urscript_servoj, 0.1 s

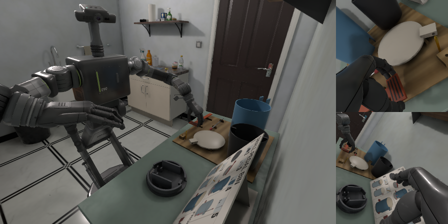R joints 78 65 -54 80 129 -73 -53, 509 -313 1140, 17 39 -91, 37 83 42, 96, tips 15 -12 123, 21 106 124, 4 106 125, -13 107 122, -28 104 102. L joints 28 65 -37 116 44 -63 40, 452 317 874, 0 0 -100, -100 7 0, 54, tips 16 -10 125, 24 -80 126, 7 -80 126, -9 -41 58, -21 -40 52. Torso joints 310. Base. Camera 871 -477 1383, -56 70 -44, 78 63 1
servoj([1.3563, 1.1334, -0.9368, 1.3879, 2.2458, -1.2792, -0.9247]) # right
rq_move(0) # right
set_thumb([0.015, -0.012, 0.123]) # right
set_index([0.021, 0.106, 0.124]) # right
set_middle([0.004, 0.106, 0.125]) # right
set_ring([-0.013, 0.107, 0.122]) # right
set_little([-0.028, 0.104, 0.102]) # right
servoj([0.4898, 1.1282, -0.6407, 2.0210, 0.7620, -1.0986, 0.6951]) # left
rq_move(110) # left
set_thumb([0.016, -0.010, 0.125]) # left
set_index([0.024, -0.080, 0.126]) # left
set_middle([0.007, -0.080, 0.126]) # left
set_ring([-0.009, -0.041, 0.058]) # left
set_little([-0.021, -0.040, 0.052]) # left
set_torso([0.310])
set_base([0.000, 0.000, 0.0000])

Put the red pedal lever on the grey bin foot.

servoj([0.5851, 1.1186, -0.6346, 2.0615, 0.8680, -1.1812, 0.6008]) # left
rq_move(149) # left
set_thumb([0.016, -0.029, 0.123]) # left
set_index([0.023, -0.070, 0.125]) # left
set_middle([0.006, -0.069, 0.124]) # left
set_ring([-0.010, -0.042, 0.056]) # left
